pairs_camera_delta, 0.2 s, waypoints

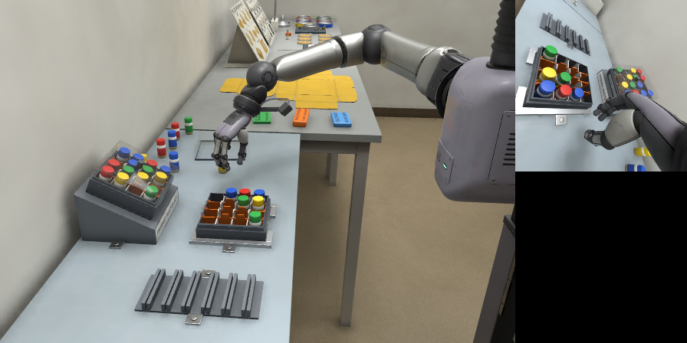R -56 -20 1066, 1 90 43, -78 28 -56, 26, tips 13 20 105, 20 58 106, 6 59 106, -9 33 55. Base. Camera 533, 0 -90 -43

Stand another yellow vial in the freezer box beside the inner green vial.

position x=-15 y=-24 z=+58 rotation rx=+0.2 ry=-0.1 rz=+0.1 grip=+1 thumb thumb_x=+0 thumb_y=+0 thumb_z=+0 index index_x=+0 index_y=+0 index_z=+0 middle middle_x=+0 middle_y=+0 middle_z=+0 ring ring_x=+0 ring_y=+0 ring_z=+1
